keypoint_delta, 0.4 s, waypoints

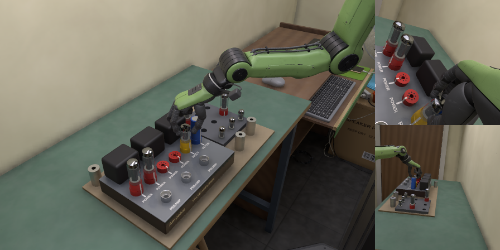R -11 515 702, -9 100 0, -100 -9 1, 28, tips 13 26 123, 25 68 125, 4 69 125, -10 43 56. Base. Camera 653, -1 58 81, 100 1 0

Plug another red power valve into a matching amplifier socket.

R520460519498503494477495500t501495501i499506500m501505500r500497508 B500500500
